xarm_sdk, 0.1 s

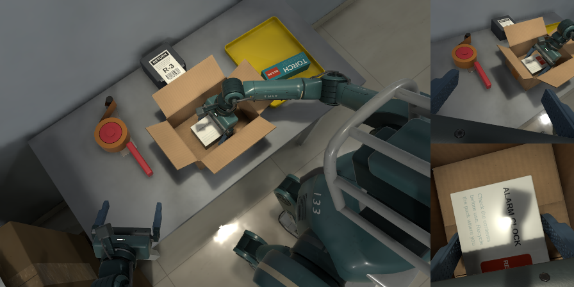R 482 -63 765, 10 37 -92, 97 -25 1, 101. L 433 287 1075, 50 -66 -56, -81 -59 -4, 110. Base. Camera 204 263 1906, 20 -25 -95, -79 -61 -1
right.set_servo_cartesian([482.2, -63.1, 765.3, 179.5, -22.7, 75.6])
right.set_gripper_position(781)
left.set_servo_cartesian([433.0, 287.2, 1075.0, -176.3, -56.1, -57.0])
left.set_gripper_position(850)
base.move(0.0, 0.0, 0.0)

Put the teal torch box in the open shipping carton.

right.set_servo_cartesian([482.4, -65.3, 804.3, 179.4, -22.6, 75.5])
